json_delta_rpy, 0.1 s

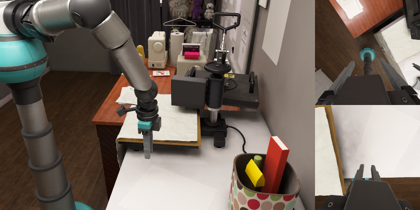R 77 -514 1035, 1 0 -100, -94 -34 -1, 22. L 338 -27 1409, 0 0 -100, 0 -100 0, 80. Camera -480 -925 1583, 73 49 -47, 55 -84 -1

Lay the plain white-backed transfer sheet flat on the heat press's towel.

{"right": {"position": {"x": 1.4, "y": -5.2, "z": -13.8}, "rotation": {"roll": 0.1, "pitch": 0.0, "yaw": -3.0}, "grip": 0.40}}
